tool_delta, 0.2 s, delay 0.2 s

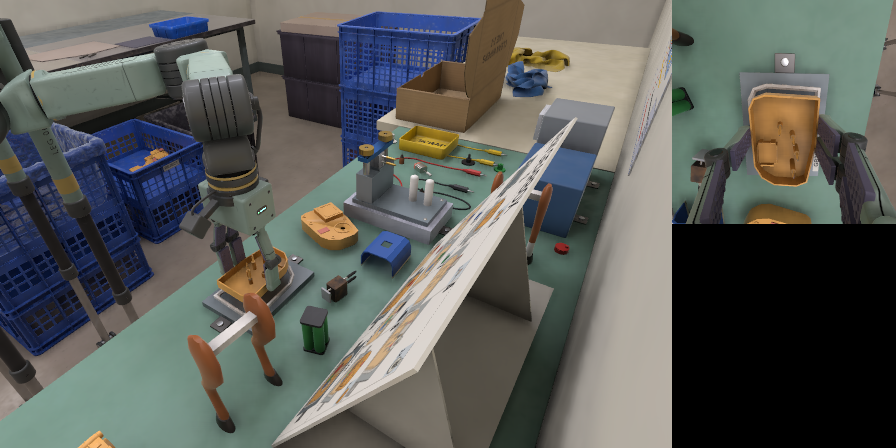R -139 409 459, 0 100 0, -83 0 55, 68. Base. Camera 461, -2 58 81, 100 3 0

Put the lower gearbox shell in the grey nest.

R502499517500500501499
